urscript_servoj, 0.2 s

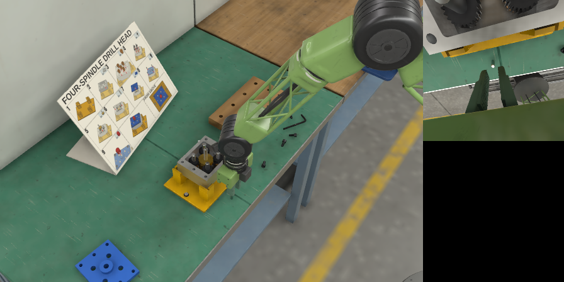R joints -17 46 104 0 30 25, 829 230 46, 0 0 -100, -13 -99 0, 20. Torso joints 657. Base. Camera 501 977 1202, 31 -58 -75, -88 -48 0
servoj([-0.2922, 0.8059, 1.8066, -0.0083, 0.5275, 0.4330])
rq_move(206)
set_torso([0.657])
set_base([0.000, 0.000, 0.0000])

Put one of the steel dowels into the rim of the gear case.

servoj([-0.2922, 0.8191, 1.8089, -0.0085, 0.5124, 0.4335])
rq_move(207)
set_base([0.000, 0.000, -0.0001])
